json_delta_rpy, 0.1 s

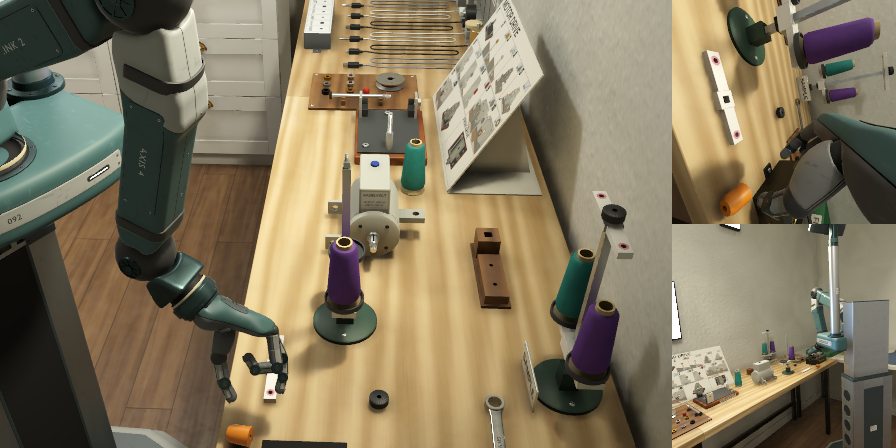R 440 79 74, 39 -34 -85, 67 74 2, 33, tips 15 14 124, 15 79 126, 6 43 74. Base. Camera 914 -401 848, -46 65 -60, 81 58 0

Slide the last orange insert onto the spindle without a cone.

{"arm": {"position": {"x": -0.4, "y": -3.5, "z": -3.0}, "rotation": {"roll": 1.6, "pitch": 1.1, "yaw": -2.5}, "grip": 0.33, "thumb": {"thumb_x": 0.0, "thumb_y": 0.9, "thumb_z": -0.1}}}
